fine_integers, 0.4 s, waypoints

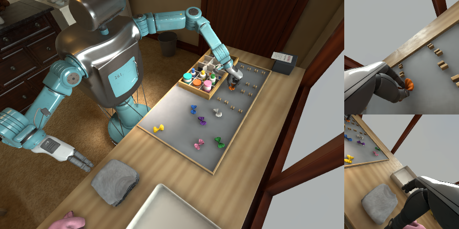R 417 -458 212, 0 0 -100, 99 17 0, 96, tips 15 -12 123, 21 106 124, 4 106 125. L 683 352 38, 0 0 -100, -97 -26 0, 0, tips 15 -36 124, 17 -55 125, 6 -43 70. Base. Camera 850 -415 763, -39 45 -81, 81 58 -7
41749,-45808,21172,20201,24022,43,9600,1504,-1203,12307,2121,10564,12425,405,10633,12532,68319,35160,3816,-24934,19085,-32,0,1533,-3642,12429,1668,-5507,12543,640,-4344,7047,0,0,0

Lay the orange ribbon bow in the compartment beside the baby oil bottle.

41734,-45806,21183,20199,24020,44,9600,1500,-1198,12309,2123,10560,12426,403,10630,12534,61055,36584,8522,-23916,20358,-3,0,1631,-4640,12125,1820,-4478,12171,642,-4349,6601,15,25,3
